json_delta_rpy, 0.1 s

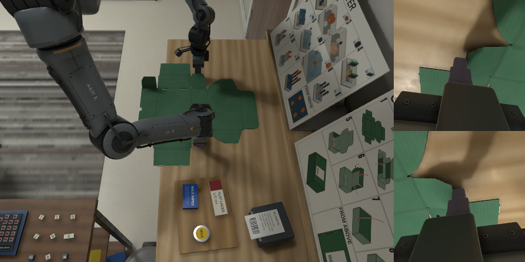R 347 -194 817, 0 -1 -100, 0 -100 1, 0. L 346 190 816, 0 1 -100, 0 -100 -1, 0. Base. Camera 316 -733 1831, 2 51 -86, 100 -1 1

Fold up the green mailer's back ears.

{"right": {"position": {"x": -0.3, "y": -0.7, "z": 3.3}}, "left": {"position": {"x": -0.2, "y": 1.1, "z": 3.3}}}
